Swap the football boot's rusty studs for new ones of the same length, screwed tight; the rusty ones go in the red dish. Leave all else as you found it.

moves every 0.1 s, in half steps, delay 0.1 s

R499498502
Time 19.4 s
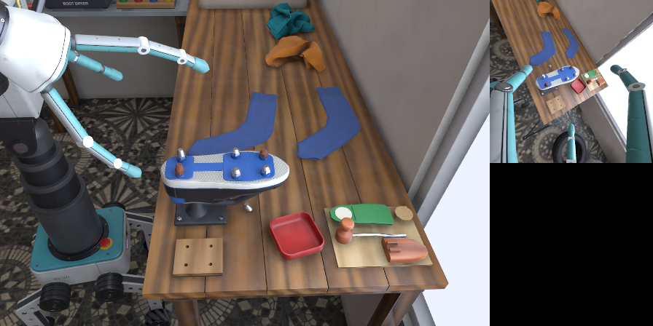C544 R466578359553572545564500423175t500404700i583548700m417548700e354569304

R502502507506512508500t500506500i495497500m505497500
R508510510517530521500t500512500i490494500m510494500
R516520519528548535500t500512500i490494500m510494500
R524528525534560544500t500511500i491495500m509495500
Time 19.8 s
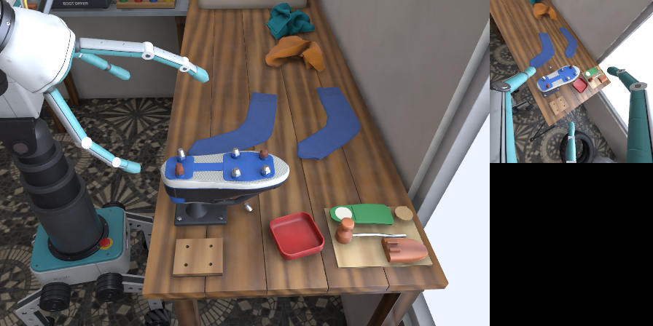C544 R468580360552574543552513416156t500416700i573542700m427542700e354566304

R529534531536568549500t500511500i490495500m510495500
R534538534536572551500t500511500i491495500m509495500
R536540537534576551500t500511500i491495500m509495500
R538540537532578550500t500511500i491494500m509494500e542410522
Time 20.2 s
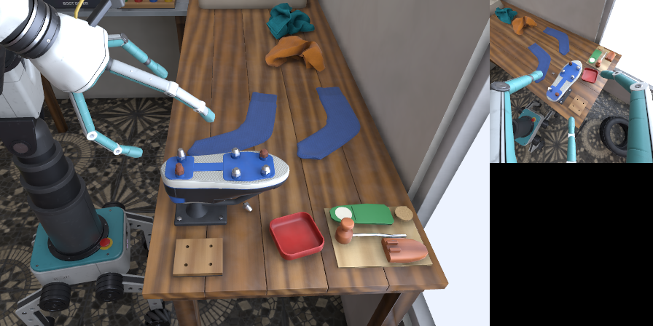C544 R473587365546580539507541409129t500430700i562536700m438536700e359553306

R538540537531580548500t500511500i491494500m509494500e546404529
R538538537529582547500t500511500i490494500m510494500
R540538538527582547500t500511500i490495500m510495500
R540536538525584544500t500511500i490495500m510495500
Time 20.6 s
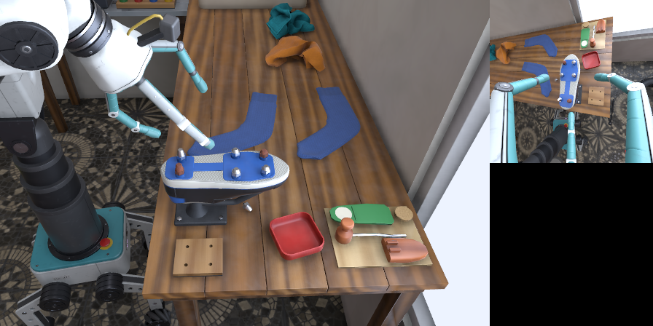C544 R478593370540585534460549423103t500443700i551529700m449529700e366539310

R540536538523586544500t500512500i490494500m510494500
R539534540522586541500t500512500i490494500m510494500e578420554
R539532540518588540500t500512500i490494500m510494500e588444542
R539532540517588538500t500512500i489494500m511494500e594470528
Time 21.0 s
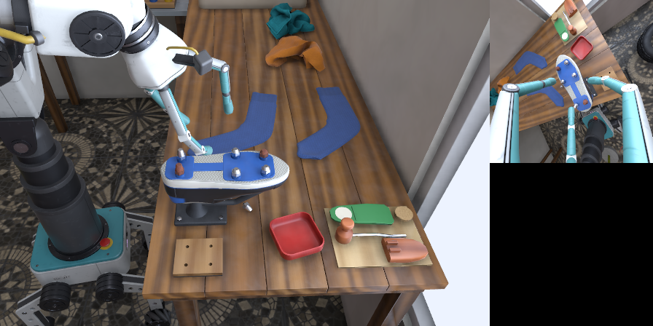C544 R485600376532591527418541461073t500459700i538522700m462522700e378522320

R540532538515590535500t500512500i489494500m511494500e595482524
R540530538515590535500t500513500i489494500m511494500e597492518
R538528537512592532500t500506500i489494500m511494500e597494524
R539526540510592532500t500505500i495497500m505497500e597500526
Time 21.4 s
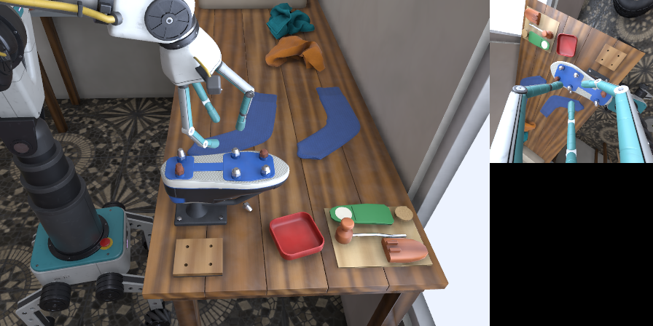C544 R493607382523595520404520518038t500476700i523513700m477513700e399516326

R539526540509594529500i499499499m501499499e597506526
R539526540507594529500t500510498i491495497m509495497e597516524
R540524538505596526500t500501500i498499500m502499500e598522522
R538524537503596526500t500498500e596530522
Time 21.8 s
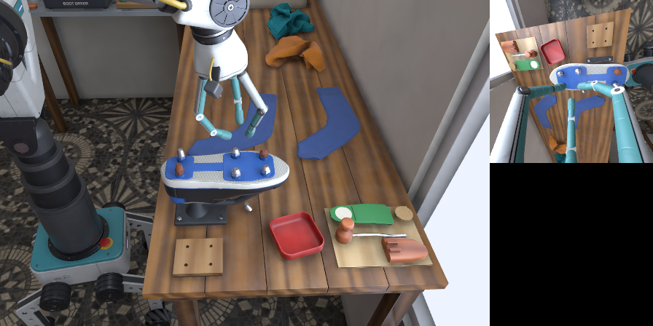C544 R498611387516598514421505562024t500482699i516510698m484510698e411516331

R538522537500596523500e593534523
R536524537498598522500e589530530
R536524537497598520500e584532533
R534524536495598517500e581538530
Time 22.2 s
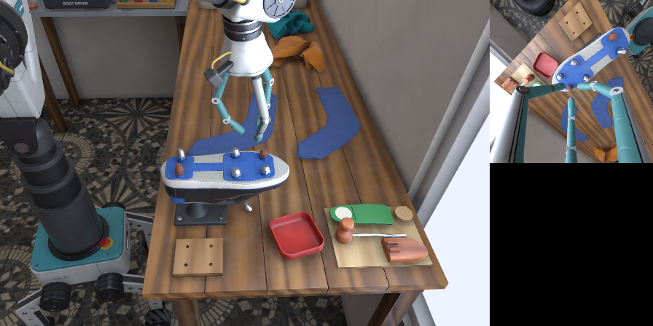C544 R505616393508599507467496594030t500478699i518511700m481511700e427520336

R531526531494592513500e573538528
R526528526495586511500e564536526
R518530519496570507500e548526523
R509534513497552503500e533520517
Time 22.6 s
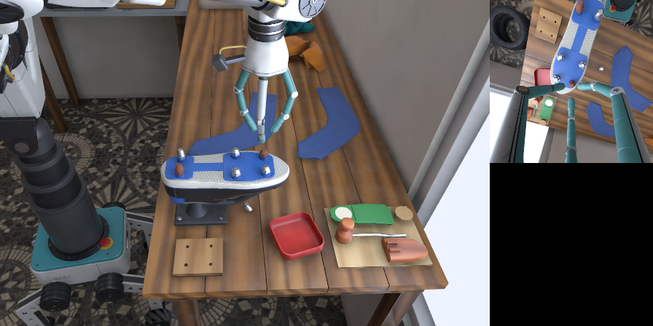C544 R510621397501600501520499598030t500478699i519511700m481511700e440525342

R504528507498530501500
R499516504
hold
hold
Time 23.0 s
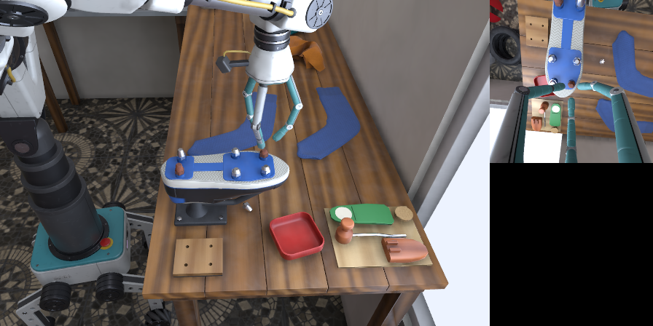C544 R511626398500600500537501593030t500478699i519511700m481511700e444527345

R498498501
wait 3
R495496503
hold
R495494503
hold
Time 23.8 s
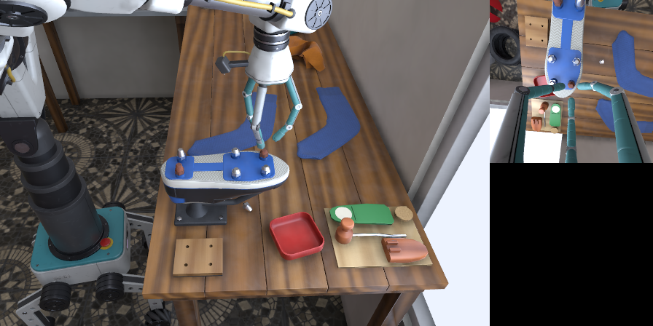C544 R511626398500600500537500593030t500478699i519511700m481511700e444527344

hold
hold
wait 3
R498520501
R498542499500502500500
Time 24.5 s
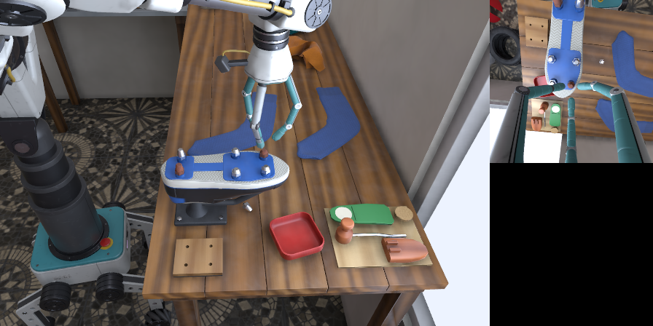C544 R511626398500600500537500593030t500478699i519511700m481511700e444527345

R496556499
R498552501
R496532501
hold
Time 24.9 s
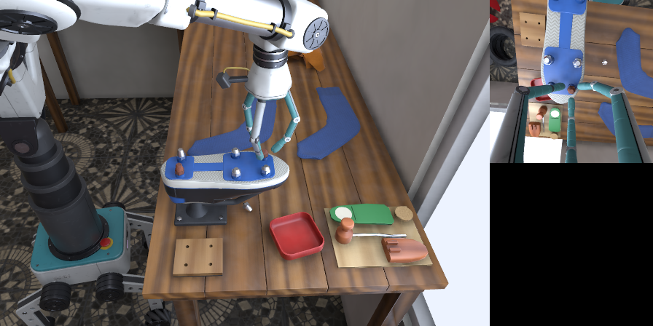C544 R511634398500600500538500593030t500478699i519511700m481511700e446529345

R498502501
Rt500503500i498498500m502498500
Rt500505500i496497500m504497500
Ri496497500m504497500
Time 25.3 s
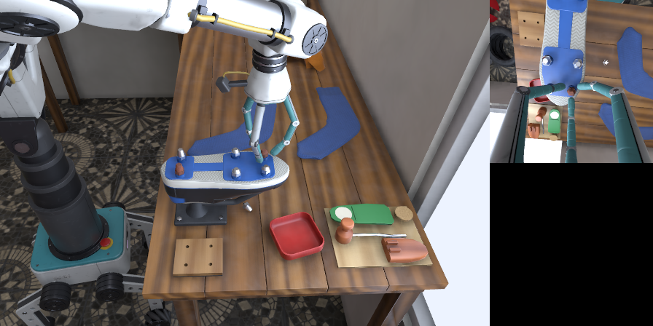C544 R511635398500600500538500593027t500480699i518510700m482510700e447529345

Rt500505500i496498500m505498500
Rt500505500i496498500m504498500
Rt500503499i496498499m504498499
Rt500508497i488493495m512493495
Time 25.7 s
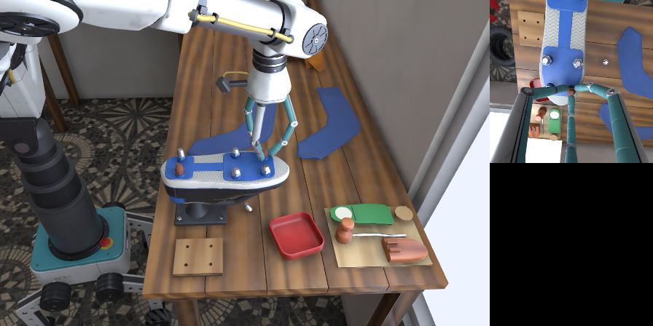C544 R511635398500600500538500593013t500487698i511506699m488507699e447529345

Rt500513495i482490492m518490492
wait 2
R498496501501490498500
R498496501500480500500t500511496
R498496501500474500500i485490493
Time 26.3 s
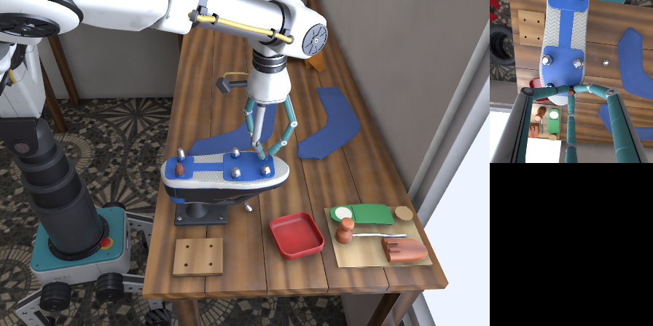C544 R511635398500600500535500594012t500488698i510506698m488506699e447529345

R498496501500472500500
R498496501500474500500
R498496501500474500500t500513495i483487492m521491491
R498496501500476500500t500515494i481485491m524490490
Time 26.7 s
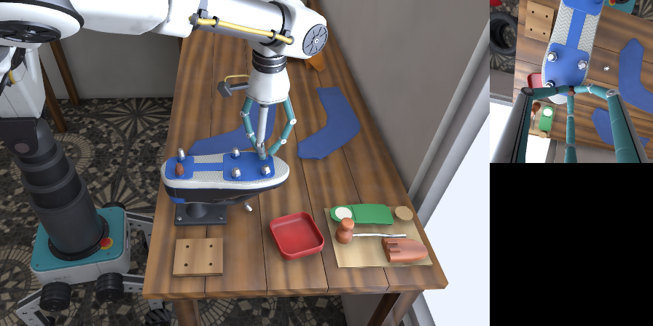C544 R511635398500600500518500598012t500488698i509508698m487505699e447531344

R498496501500476500500t500517494i479483490m527490489e505516489
R498496501500478500500i480482490
R499496502501478498500i482482490m528491489
R499496502501478498500i482481490m529492488
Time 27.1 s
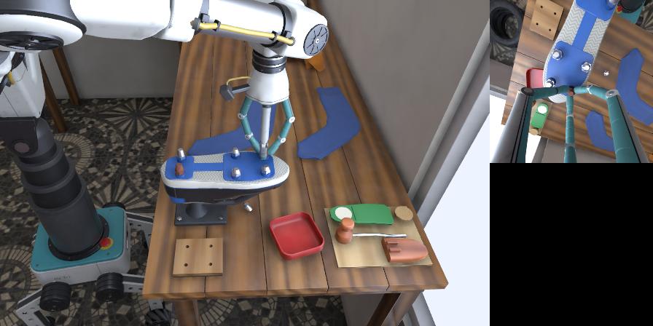C544 R510635398500600500507500600012t500488698i508508698m487504699e447532343

R499496502500476500500
R499496502500476500500i483479490m530494489
R499496502500476500500
R499496502500474500500i484478490m530495489
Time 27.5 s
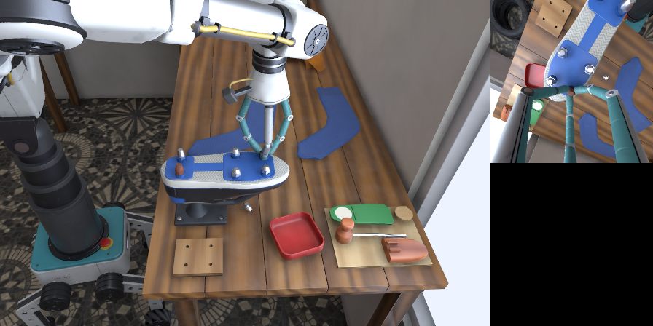C544 R510635398500600500494500600012t500488698i508508698m487504699e447533342

R499496502500472500500
R499496504498470499500i484478490m531495488
R497496503498468499500i481480489m528492488
R491498502500458500500i474488488m519486490
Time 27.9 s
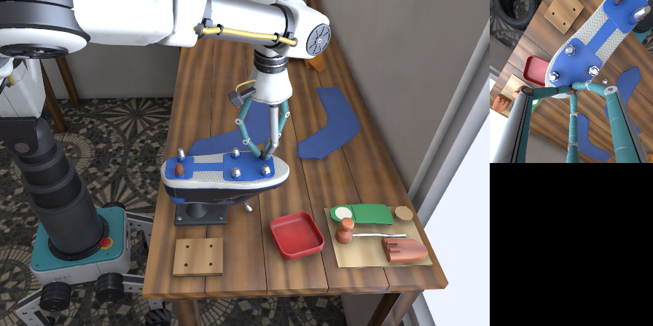C544 R512635398500600500478500597012t500489698i515500699m496511698e448534341

R490496499500444500500i471491488m515484491e502522484
R492496500500424500500e503528480
R492496500500406500500i472491488m517484491
R493496502500390500500m519484490
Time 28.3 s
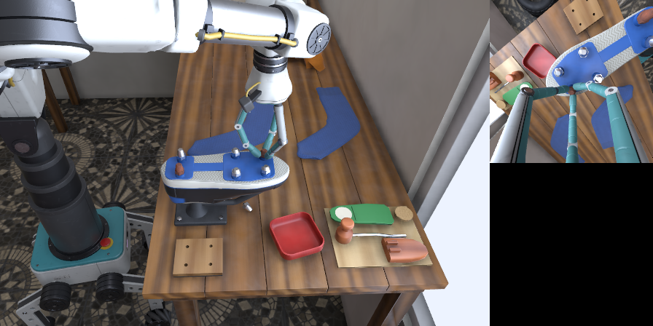C544 R511635398500600500445500584011t500489698i513503699m492508698e448536340

R496498501500378500500
R496498501500372500500t500514495i479490491m518488491e506530485
R496498501500370500500t500512496i483491493m517490493
R496498501500370500500t500511496i484491493m516491493
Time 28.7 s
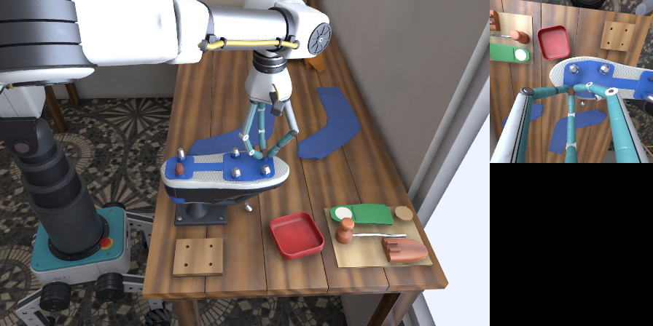C544 R511635398500600500402500519011t500488698i511505699m489506699e449541337

R496498501498370499500t500513496i481490492m518489492e506528487
R497498503498370499500t500516494i479489490m521488490
R498498501500368500500t500514495i481490492m518490492
R498498501500368500500t500516495i479489491m521489491
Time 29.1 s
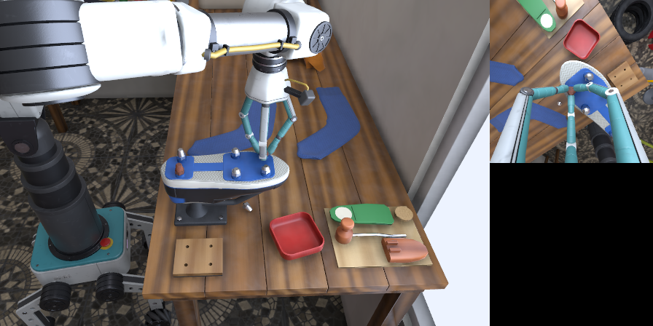C544 R511635398500600500416500446011t500488698i511505698m489506699e450544336

R496498501500368500500t500513495i481490492m518489492e504528486
R496498501500370500500t500512496i483491493m517490493
R496498501500370500500t500515495i480490492m519489492
R496498501500370500500t500517494i477489490m521487490
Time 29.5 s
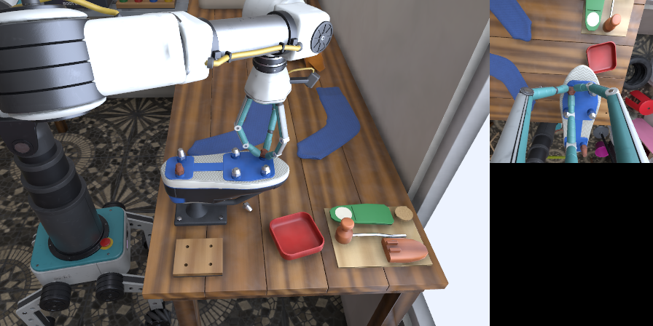C544 R511635398500600500468500405012t500487698i511505698m490506699e450547335

R495498503500370500500t500518493i476488489m522486489e503522490
R496498501500370500500
R496498501500368500500
R496498501500368500500e502520492
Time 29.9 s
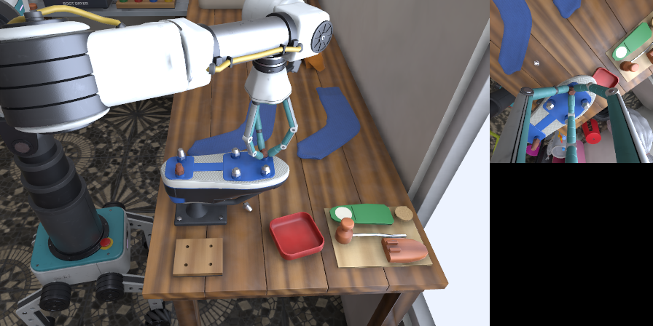C544 R511635398500600500542500409011t500488698i511505699m490506698e450550333

R496498501500368500500
R498498501500370500500e501506498
R498498501500370500500
R498498501500370500500
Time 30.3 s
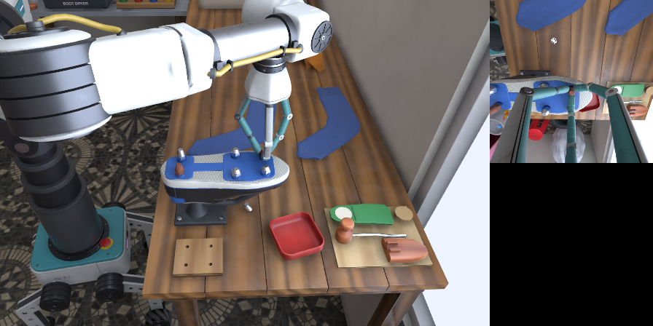C544 R511635398500600500593500464011t500488698i511505699m490506699e451552333

R498498501500376500500
R498498501500412500500t500510497i483491493m515490493
R498498501500452500500
hold
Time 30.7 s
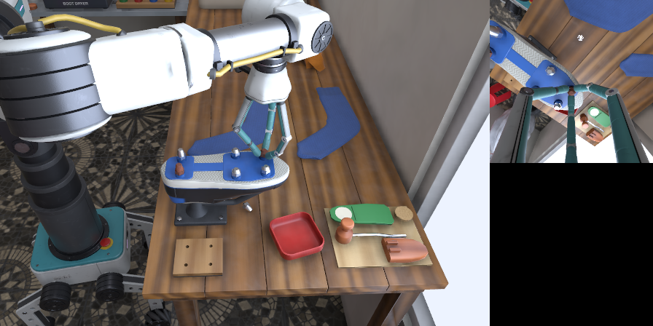C544 R511635398500600500597500526012t500488698i511506699m489506699e451552333

Ri484491493m516490493
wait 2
Rt500505499i492495497m508495497
R496498501500510500500t500501500i500500501m500500501
R496498501500548500500t500499500i501501500m499500500
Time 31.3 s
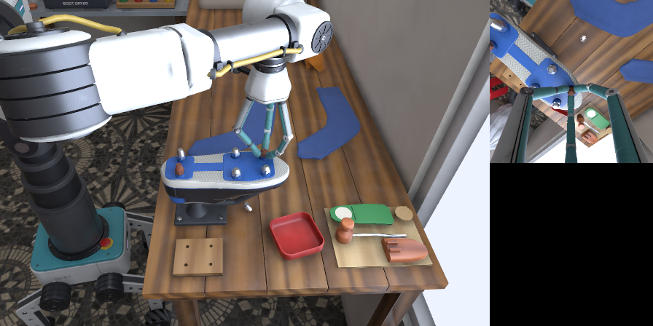C544 R511635398500600500595500530012t500488698i511506699m488506699e451552333

R496498501500590500500t500498500i501501500m499501500e498496499
R498496501500620500500t500497500i501501499m498500499
R498494501500634500500t500497500i501501500m498501500e498492501
R498494501500638500500t500495500i505503500m495503500
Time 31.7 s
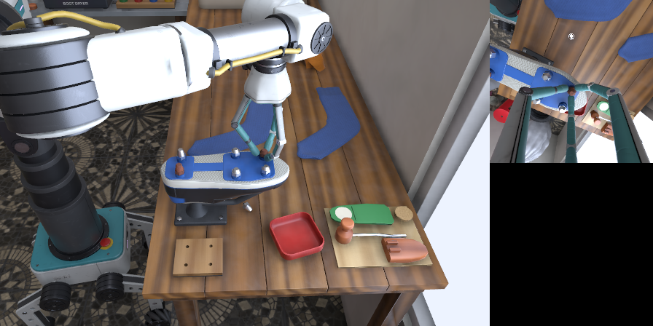C544 R511635398500600500599500489017t500485698i513507699m486507699e450551333

R498496501500638500500t500495501i506504500
R498496501500638500500t500496501e498488506
R497496503500638500500i501501500
R497498503500640500500t500499500
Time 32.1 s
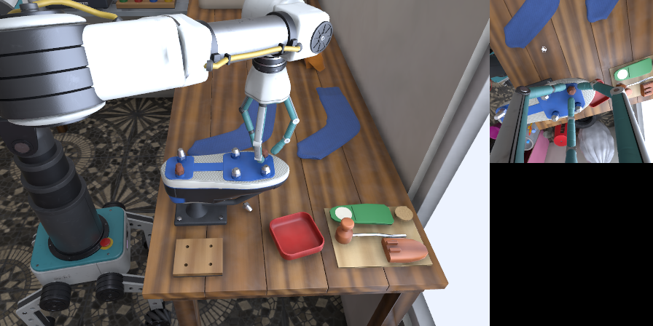C544 R511635398500600500553500415030t500479699i520511699m481510699e450547334

R498498501500640500500m500501500e498486506
R498498501500640500500
R498496501500640500500
R498496501500638500500e497482510
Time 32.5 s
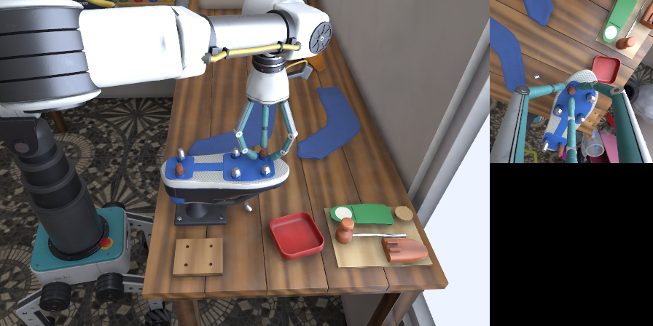C544 R511635398500600501474500403030t500479699i519511699m481511699e449543336

R498496501500638500500
R498498501500638500500e497484510
R498498501500640500500
R497498503500640500500
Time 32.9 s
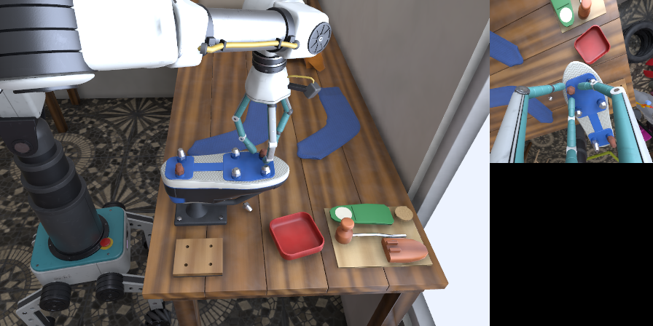C544 R511635398500600501412500452030t500479699i519511699m481511699e448539338

R498496501500640500500e498480514
R498496501500640500500
R498498501500638500500
R498498501500638500500
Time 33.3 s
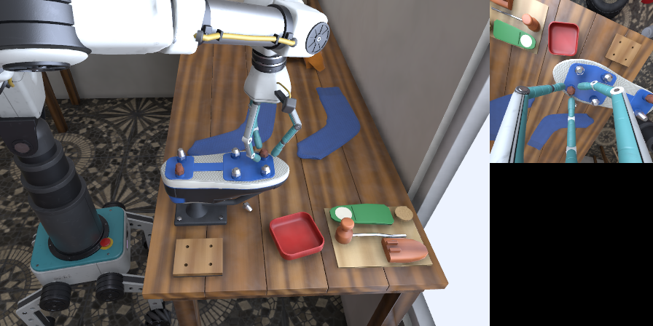C544 R511635398500600500405500532030t500479699i519511699m481511699e447535340

R498496501499638502500e499478518
R498496501500640500500e500494506
R498498501500640500500e503508497
R498498501500640500500e503508497
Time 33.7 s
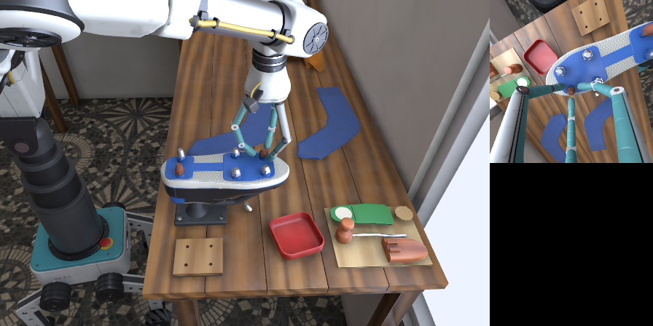C544 R511635398500600500458500591030t500479699i519511699m481511699e447531343

R498498501500632500500t500502500i499499500m502499500
R498496501500592500500t500504500i494496500m504498500
R498496501500548500500t500504500i492495500
Rt500504500i497498500m503498500
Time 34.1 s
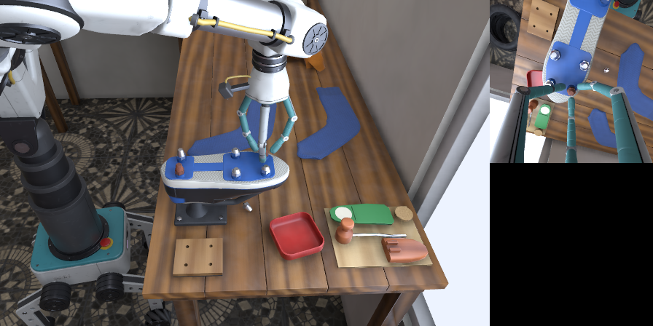C544 R511635398500600500520500598026t500481699i517510699m483510699e447530344

R498498501500494500500t500504500i497498500m503498500
R498498501500454500500t500504500m503498500
R497498503500410500500t500501500e508532477
R498498501500378500500t500506498i491495497m509495497
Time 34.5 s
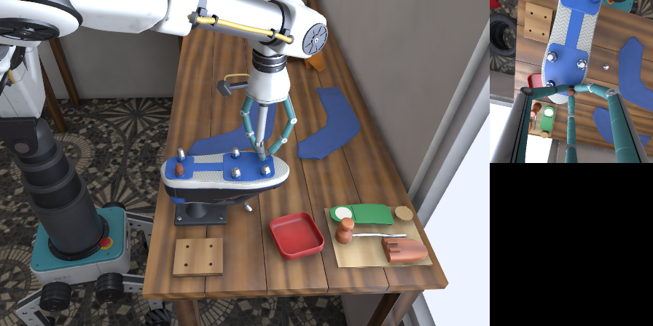C544 R511635398500600500513500599016t500486699i512507699m487507699e447531343

R498498501500366500500t500513495i483490493m518491493
R498496501500362500500t500517493i479487490m522489490e508538477
R498496501500362500500
R498496501501360498500i480487490
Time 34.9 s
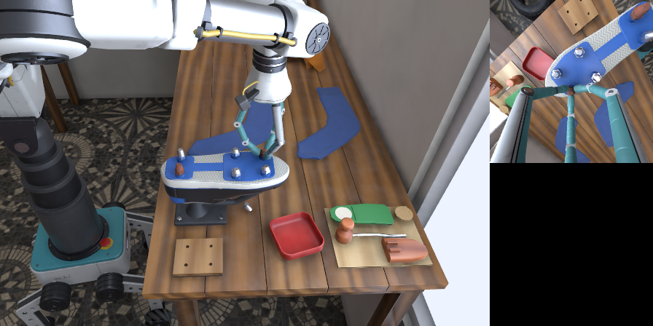C544 R511635398500600500449500586012t500488698i510506699m488506699e448536340

R497496503501360498500m522489490e505532481
R497496503501360498500t500516494i479486490m522488490
R497496503500362500500m522488490
R497496503500362500500t500518494i477486489m523488490e504530485
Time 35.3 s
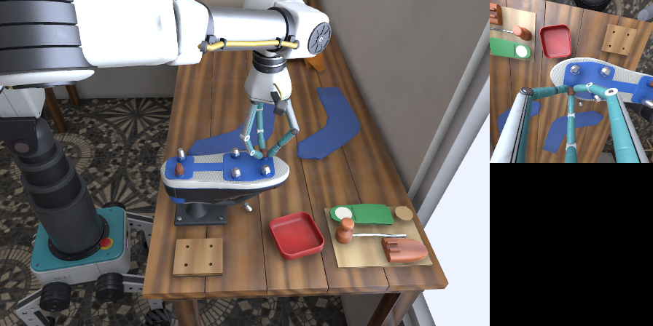C544 R511635398500600500401500511012t500488698i510505699m489506698e449541337

R497496503498360499500
R495496503501360498500
R495496503500360500500e504528486
R496496501500362500500
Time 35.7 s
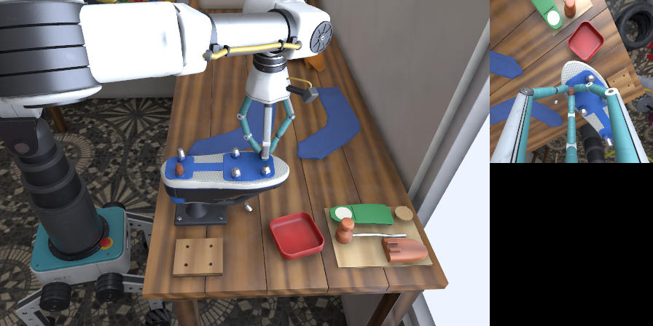C544 R511635398500600500424500435011t500488698i511505699m490507698e450545335

R496496501500362500500m521487490
R497496503500360500500
R495496503500360500500e505524491
R495496503500360500500
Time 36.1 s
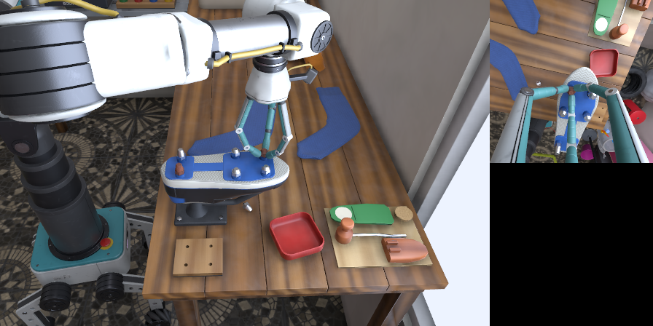C544 R511635398500600500484500401011t500488698i511505699m490507698e450547334

R496498501500360500500t500517493i475487488m521486490
R496496501500360500500e503524490
R496498501500362500500
R496498501500362500500
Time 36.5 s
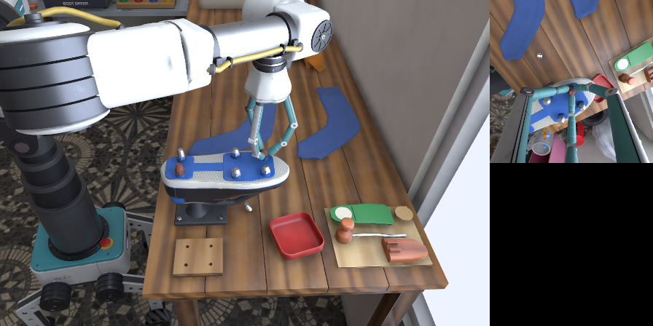C544 R511635398500600500561500421011t500488698i511506699m490507698e451550333

R496496501500362500500e500500500
R496496501500360500500
R496496501500368500500
R496498501500406500500
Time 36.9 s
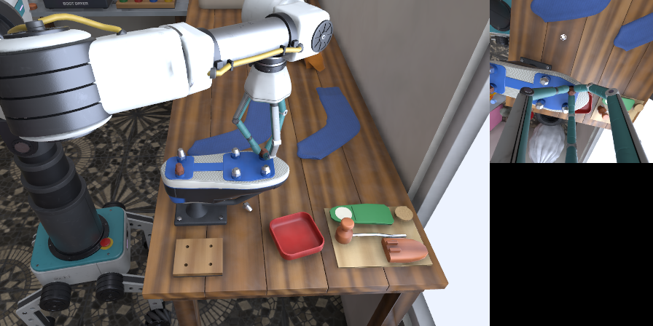C544 R511635398500600500599500490011t500488698i510506699m489507698e451551333

R498498501500448500500
hold
hold
hold
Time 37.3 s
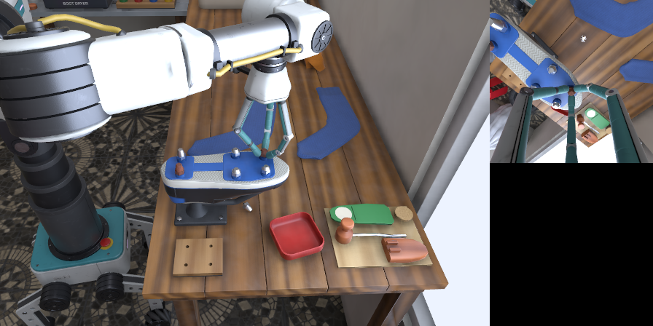C544 R511635398500600501595500531011t500488698i510506699m489507698e451552333

hold
R498496501498502499500t500508497i488493495m511492495
R496496501498510499500t500501500i500500501m500500501
R496496501500548500500t500499500i501501500m499500500
R498496501500590500500t500499500i501501500m499501500e500500500
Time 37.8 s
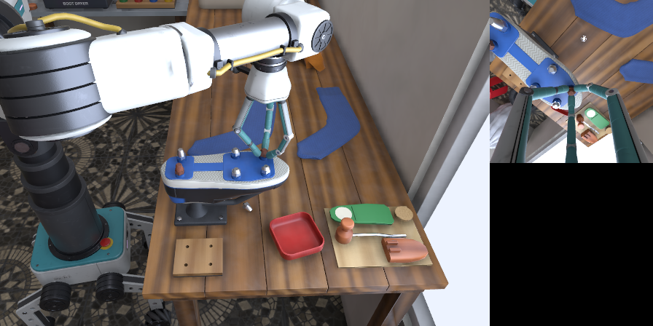C544 R511635398500600500595500530013t500487698i511506699m488507699e451551333

R498496501500620500500t500498500i501501499m499500499
R498496501500634500500t500497500i501501500m498501500
R498496501500638500500t500494501i506504500m495502500
R498496501500640500500t500493501i506504500e497488503
